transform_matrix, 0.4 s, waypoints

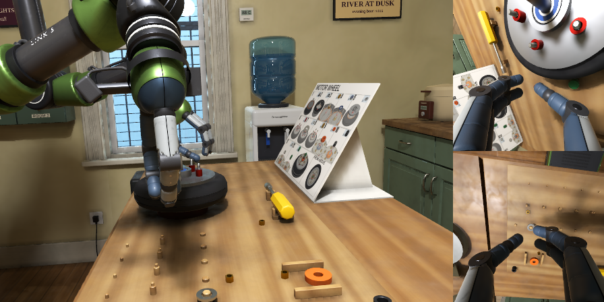R 447 -381 168, 0 0 -100, -20 98 0, 16, tips 0 -17 146, 12 16 147, -12 16 146. L 490 80 121, 52 -19 -83, -75 38 -55, 16, tips 0 17 145, 12 -16 146, -12 -16 146. Base. Camera 486 -800 284, 7 98 -18, 100 -8 -4
right matrix: -0.980 -0.200 0.000 0.447 -0.200 0.980 0.003 -0.381 -0.001 0.003 -1.000 0.168; gripper: 0.016; thumb: 0.000 -0.017 0.146; index: 0.012 0.016 0.147; middle: -0.012 0.016 0.146
left matrix: -0.421 -0.746 0.516 0.490 -0.906 0.378 -0.193 0.080 -0.050 -0.549 -0.835 0.121; gripper: 0.016; thumb: 0.000 0.017 0.145; index: 0.012 -0.016 0.146; middle: -0.012 -0.016 0.146
base: 0.000 0.000 0.000

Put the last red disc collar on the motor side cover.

right matrix: -0.980 -0.200 0.000 0.447 -0.200 0.980 0.003 -0.381 0.000 0.003 -1.000 0.168; thumb: 0.000 -0.017 0.145; index: 0.012 0.017 0.147
left matrix: -0.769 -0.525 0.364 0.513 -0.608 0.778 -0.162 0.098 -0.198 -0.346 -0.917 0.106; thumb: 0.000 0.017 0.146; index: 0.012 -0.017 0.146
